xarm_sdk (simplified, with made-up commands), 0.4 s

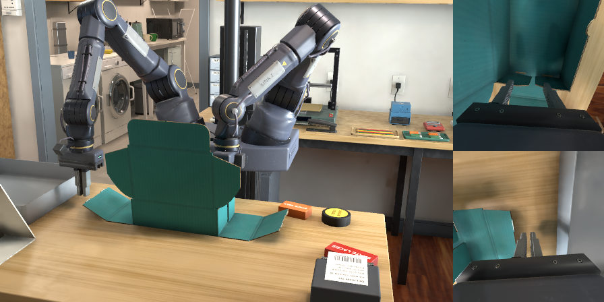R 471 -291 51, 0 -2 -100, -1 -100 2, 7. L 473 118 85, 8 0 -100, -100 1 -8, 63. Base. Camera 1635 426 549, -93 -25 -28, -26 97 1
right.set_servo_cartesian([471.1, -290.8, 51.0, 179.1, 0.2, -0.6])
right.set_gripper_position(56)
left.set_servo_cartesian([473.5, 118.0, 84.6, -175.6, 0.2, -90.6])
left.set_gripper_position(491)
base.move(0.0, 0.0, 0.0)

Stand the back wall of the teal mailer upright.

right.set_servo_cartesian([468.4, -285.7, 40.8, 179.1, 0.1, -0.7])
right.set_gripper_position(67)
left.set_servo_cartesian([471.6, 118.1, 75.1, -176.0, -0.1, -90.6])
left.set_gripper_position(460)
base.move(0.0, -0.1, 0.0)
